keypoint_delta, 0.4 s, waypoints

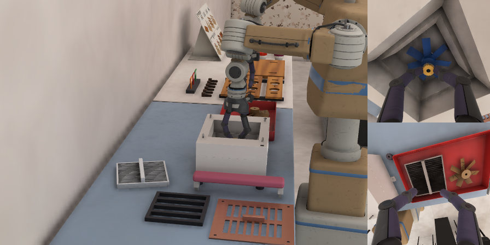R 242 622 2086, 0 100 0, 42 0 91, 48, tips 0 -33 146, 0 32 146. L 172 709 1772, 0 100 0, 75 -1 -66, 17, tips 0 16 145, 0 -17 145. Base. Camera 1576, 0 35 94, 100 0 0

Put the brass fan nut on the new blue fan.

R500500500498500496502500504t500499500i500501500 L500506500488501513508500490t500468481i500547465 B500500500
